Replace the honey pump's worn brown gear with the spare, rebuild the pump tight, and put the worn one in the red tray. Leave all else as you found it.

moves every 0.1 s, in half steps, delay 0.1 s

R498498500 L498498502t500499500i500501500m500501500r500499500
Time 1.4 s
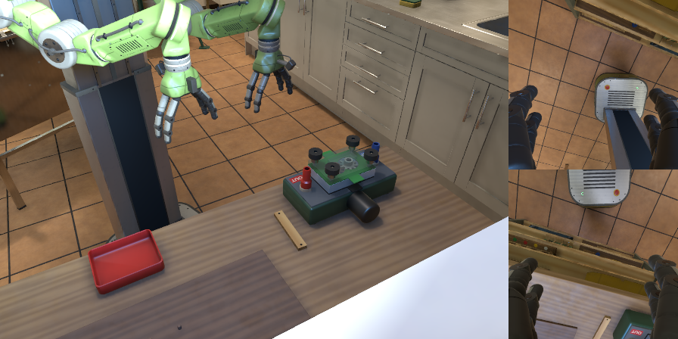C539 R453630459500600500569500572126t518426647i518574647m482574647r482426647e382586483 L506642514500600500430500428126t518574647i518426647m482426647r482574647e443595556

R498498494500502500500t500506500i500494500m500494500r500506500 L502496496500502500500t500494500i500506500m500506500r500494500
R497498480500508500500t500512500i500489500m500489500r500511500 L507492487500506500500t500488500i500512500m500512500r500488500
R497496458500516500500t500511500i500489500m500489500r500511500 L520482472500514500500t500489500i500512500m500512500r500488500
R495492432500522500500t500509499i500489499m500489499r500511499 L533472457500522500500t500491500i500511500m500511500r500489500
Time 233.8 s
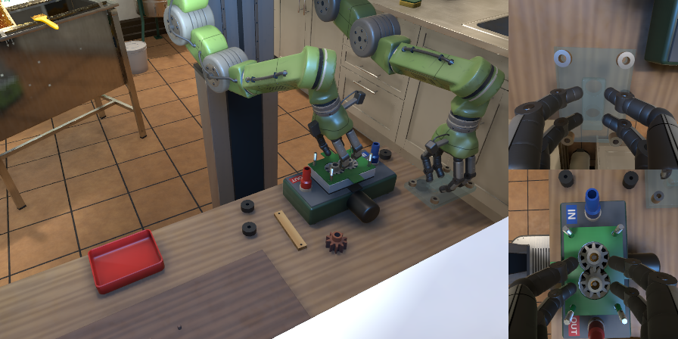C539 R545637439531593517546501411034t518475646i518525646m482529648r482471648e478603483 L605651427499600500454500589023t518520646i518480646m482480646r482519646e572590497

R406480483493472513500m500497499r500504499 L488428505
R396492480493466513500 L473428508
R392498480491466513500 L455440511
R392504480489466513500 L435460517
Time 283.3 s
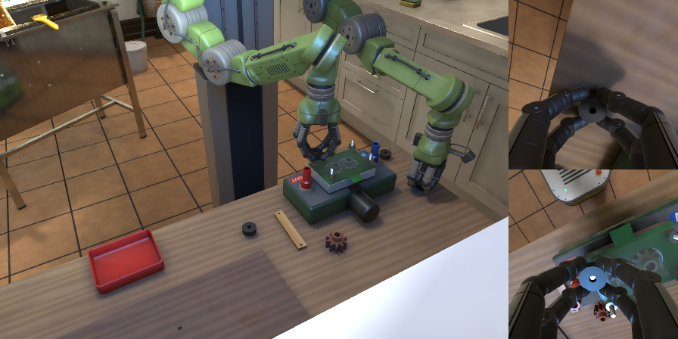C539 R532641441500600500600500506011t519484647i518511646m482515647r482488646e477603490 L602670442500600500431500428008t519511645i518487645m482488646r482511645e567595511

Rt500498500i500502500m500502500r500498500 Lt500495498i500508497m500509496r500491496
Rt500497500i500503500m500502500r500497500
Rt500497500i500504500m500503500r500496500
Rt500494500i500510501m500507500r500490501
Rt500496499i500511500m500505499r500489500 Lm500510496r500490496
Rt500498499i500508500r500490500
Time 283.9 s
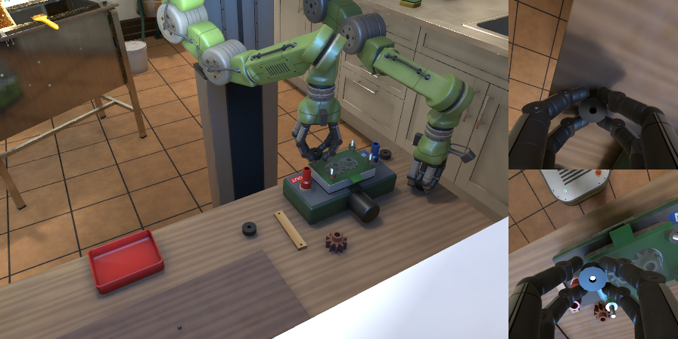C539 R532641441500600500600500506024t519479647i518519647m482520647r482481647e477603490 L602670443500600500431500428008t519511645i518487646m482488646r482511645e567595511

Ri500502500m500501500r500496500
Rr500501500
hold
hold
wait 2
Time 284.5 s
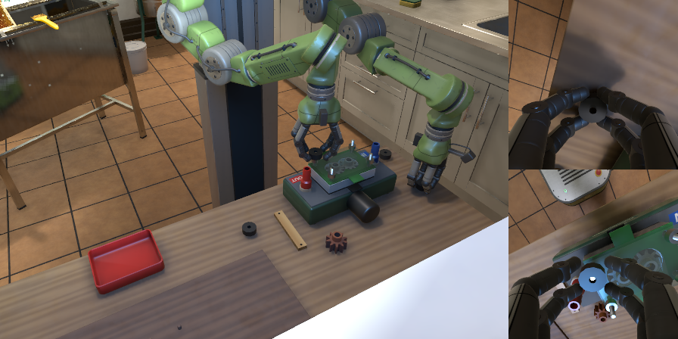C539 R532641441500600500600500506026t519479646i518521647m482522647r482479646e477603490 L602670443500600500431500428008t519511645i518487646m482488646r482511645e567595510

hold
R498500500
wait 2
R498498502500476500500
R498498502500448500500
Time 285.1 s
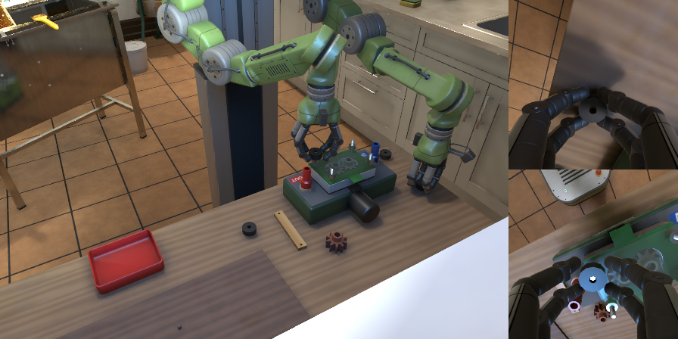C539 R532641441500600500600500508026t519479646i518521647m482522647r482479646e477603490 L602670443500600500431500428008t519511645i518487646m482488646r482511645e567595510

R498500502500422500500
R498500502500406500500t500502500i500497500m500497500r500502500
R498498502500400500500t500505500i500495500m500495500r500504500
R498498502500402500500i500495500m500495500
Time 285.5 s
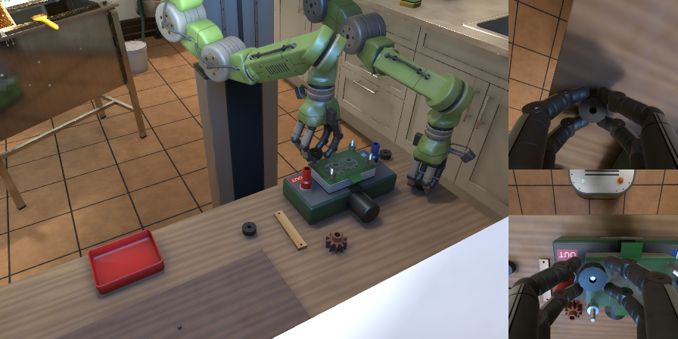C539 R532641441500600500577500563024t519480646i518520647m482520647r482479646e476600490 L602670443500600500431500428008t519511645i518487646m482488646r482511645e567595510

R498498500500416500500t500505500i500495500m500495500r500504500
R498498500500434500500t500504500i500496500m500496500r500504500
R498500502500462498500i500497500m500497500r500504500
Ri500496499m500497499
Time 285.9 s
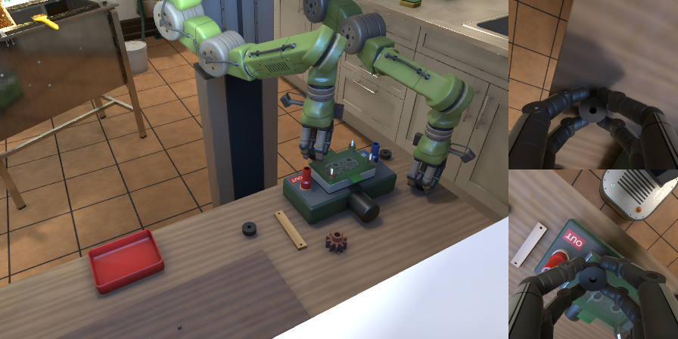C539 R532641441500600500531500595013t519486646i518515647m482514647r482484646e476598491 L602670443500600500431500428008t519511645i518487646m482488646r482511645e567595510

R498498502t500505498i500492497m500492497r500507498
Rt500506498i500490496m500491496r500508497
R498498502498506500500t500506498m500491497r500509497
R498498502498526500500i500491497
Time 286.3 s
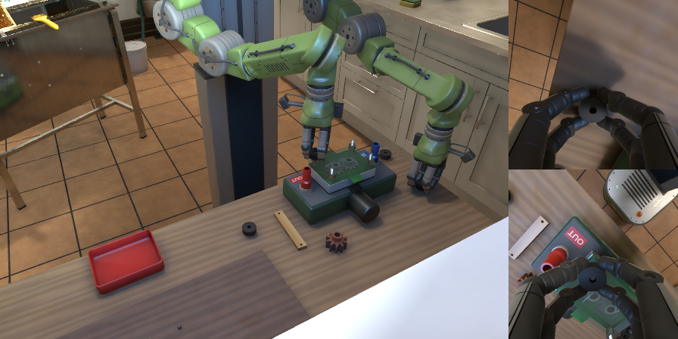C539 R532641441500600500530500596009t519488646i518513646m482512646r482486646e475598491 L602670443500600500431500428008t519511645i518487646m482488646r482511645e567595510

R498498502500548500500r500508497
R498498502500560500500
R498498500500558500500t500506498i500494498m500491497
R498498502500536500500
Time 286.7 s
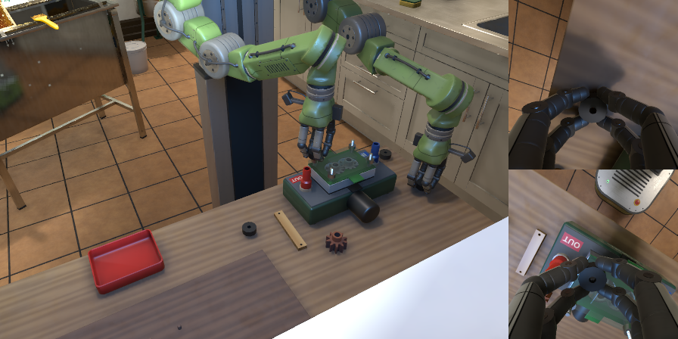C539 R532641441500600500560500580007t519487646i518510646m482512646r482488646e476600491 L602670443500600500431500428008t519511645i518487646m482488646r482511645e567595510

Ri500495498m500492497r500504498
Rt500505498i500497499m500493498r500503499
Rt500504498i500499499m500495498r500501499
R498498502500504500500t500503499i500501500m500496499r500499500
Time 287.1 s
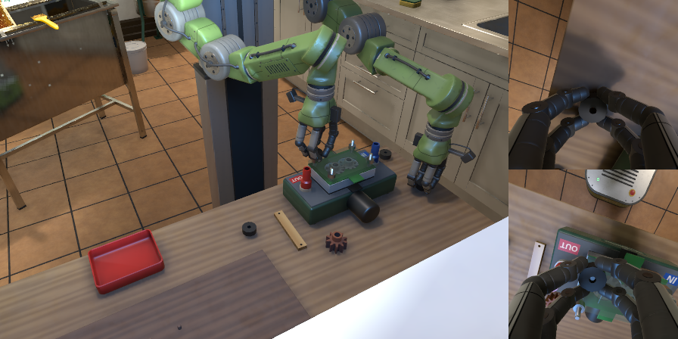C539 R532641441500600500568500573007t519487647i518510646m482512646r482488646e476600491 L602670443500600500431500428008t519511645i518487646m482488646r482511645e567595511

R498498502500522500500m500497499
R498498502500538500500t500505498i500498499m500493497r500503499
R498498502500546500500t500508497i500495498m500490496r500506498e504502498
R498498500500544498500t499507497i500493497r500507497
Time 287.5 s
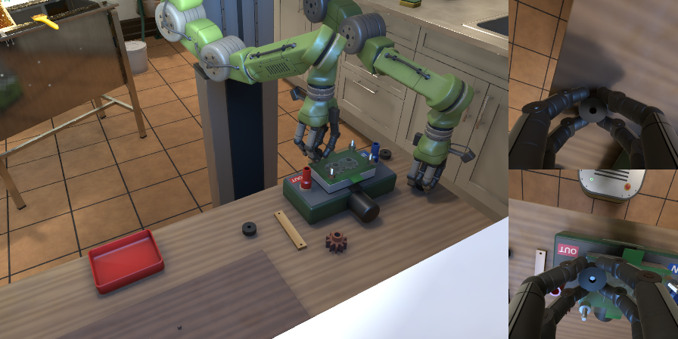C539 R532641441500600500583500556006t519488646i518509645m482513646r482488645e477601490 L602670443500600500431500428008t519511645i518487646m482488646r482511645e567595510

R496498502500528498500i500493497m500490496e500496500 Le502500498
Ri500495498m500493497r500504498
R498498502t500504499i500497499m500494498r500503499 Lt499494497
Rt500503499
